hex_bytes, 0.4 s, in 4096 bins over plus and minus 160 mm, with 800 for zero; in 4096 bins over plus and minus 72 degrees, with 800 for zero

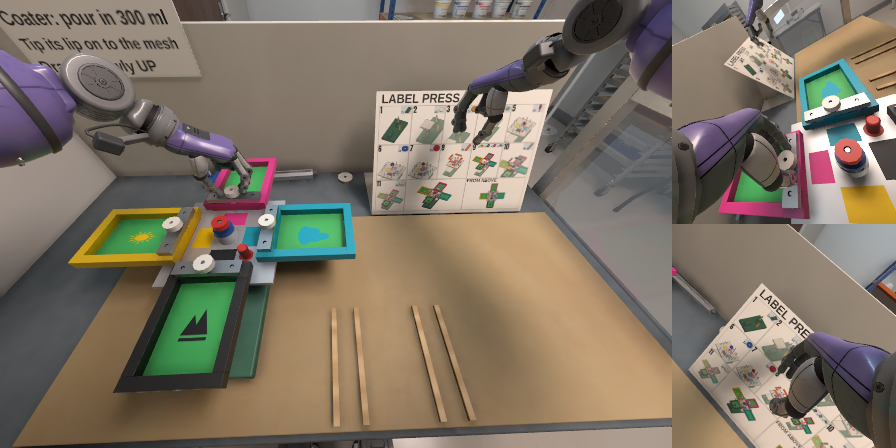R 281 235 454, 0 100 0, -30 0 96, 39, tips 15 20 124, 24 73 125, 6 74 125, -10 40 66. L -222 310 359, -1 100 -1, -91 -2 -41, 30, tips 16 -25 124, 24 -70 126, 6 -69 126, -10 -41 58. Base. Head -3 50. Camera 464, 0 76 65, 100 0 0

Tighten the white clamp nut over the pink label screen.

80080080080080080097180080080080080080080080080080080080080F7F480B8007FA472AE17F08127FF80080080080080080080180A83F800800800800800
